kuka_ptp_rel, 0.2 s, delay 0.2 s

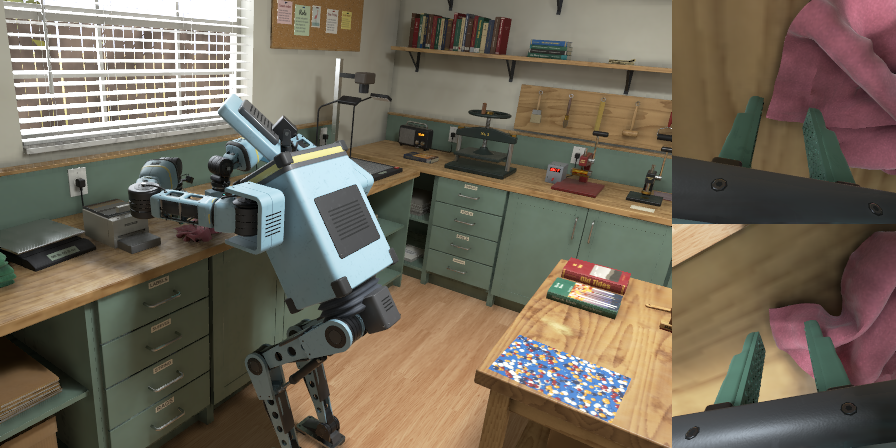R joints 149 11 -109 102 -69 72 96, 451 1 51, 0 0 -100, 21 98 0, 34. L joints 125 26 -84 84 94 -89 -40, 580 95 45, -1 -14 -99, -99 15 -1, 34. Torso joints 283. Base. Camera -915 1332 735, 51 -79 -34, -83 -56 7

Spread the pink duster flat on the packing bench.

R: PTP_REL {A1 -1.10, A2 -0.26, A3 -0.94, A4 0.33, A5 -1.37, A6 -1.17, A7 0.64}
L: PTP_REL {A1 -1.13, A2 0.45, A3 -0.33, A4 0.57, A5 -0.89, A6 0.91, A7 -0.01}
